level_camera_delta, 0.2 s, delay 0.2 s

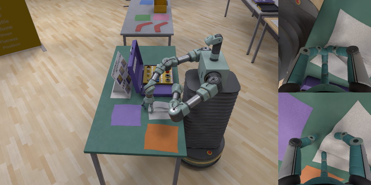R 37 1338 1317, -4 100 0, 100 4 -7, 61, tips 0 -29 147, 34 19 147, -43 22 147. L 274 1342 1301, 3 100 0, -56 2 -83, 2, tips 0 15 138, 1 3 132, -9 -4 135. Base. Camera 1354, -2 66 75, 100 4 0

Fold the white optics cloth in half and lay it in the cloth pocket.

R504503500500500500491t500501500i497499500m508498500 L497504499500500500498t500495504i494500506m504501505 B500500500
